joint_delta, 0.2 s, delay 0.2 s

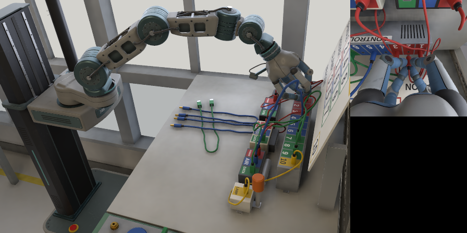R joints 15 -31 52 50 12 39 -40, 884 84 995, 63 1 -78, 55 70 46, 7, tips 0 -17 156, 18 0 157, 0 9 153, -9 0 153. Torso joints 578. Base. Camera 938 -900 1634, -37 72 -59, 92 38 -12

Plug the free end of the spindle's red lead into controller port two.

R498509517490486492508493t500518490i471500482m500481487r518500488 B500500500
